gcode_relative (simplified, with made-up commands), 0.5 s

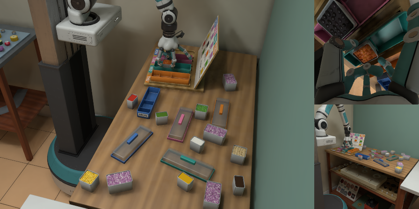R 467 69 74, 0 0 -100, 13 -99 0, 69, tips 0 -45 146, 110 -36 130, 24 33 147, -24 33 147, 20 6 93. Base. Camera 823 -1297 954, -22 74 -64, 95 30 2

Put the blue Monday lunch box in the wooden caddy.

G91 G1 X-1.2 Y-45.3 Z46.2 A0.0 B-0.1 C14.6 S69.0
